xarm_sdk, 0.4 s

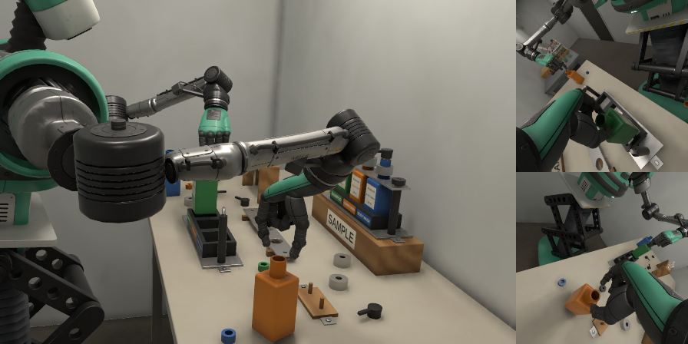R 374 -408 961, 0 -1 -100, -30 95 -1, 28, tips 15 18 124, 15 76 125, 6 44 74, -10 40 66, -22 39 59. L 449 65 970, -1 -2 -100, 48 88 -2, 11, tips 16 -29 124, 15 -66 125, 6 -45 63, -10 -43 56, -22 -41 51. Base. Camera -45 -1045 1293, 48 83 -27, 87 -49 6
right.set_servo_cartesian([374.3, -408.1, 960.8, -179.5, -0.4, -162.4])
right.set_gripper_position(244)
right.move_thumb(15.3, 17.6, 124.0)
right.move_index(15.2, 76.5, 125.2)
right.move_middle(6.5, 43.8, 74.2)
right.move_ring(-9.7, 40.3, 66.1)
right.move_little(-21.6, 39.0, 59.4)
left.set_servo_cartesian([449.4, 64.9, 969.9, -179.0, 0.1, 151.4])
left.set_gripper_position(101)
left.move_thumb(15.7, -29.0, 123.7)
left.move_index(15.4, -65.7, 124.8)
left.move_middle(6.4, -45.1, 62.7)
left.move_ring(-9.9, -43.2, 55.6)
left.move_little(-21.9, -41.3, 50.7)
base.move(0.0, 0.0, 0.0)

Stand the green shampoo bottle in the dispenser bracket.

right.set_servo_cartesian([374.3, -408.2, 960.7, -179.5, -0.3, -162.4])
right.move_thumb(15.4, 17.6, 124.0)
right.move_middle(5.7, 43.6, 73.8)
right.move_ring(-9.8, 40.6, 65.6)
right.move_little(-21.0, 39.5, 59.5)
left.set_servo_cartesian([449.9, 64.5, 959.2, -179.2, 0.1, 151.1])
left.set_gripper_position(0)
left.move_thumb(16.8, -39.9, 120.8)
left.move_index(17.4, -54.2, 121.4)
left.move_middle(6.4, -45.1, 62.6)
left.move_ring(-10.1, -43.4, 55.5)
left.move_little(-21.4, -41.3, 50.6)
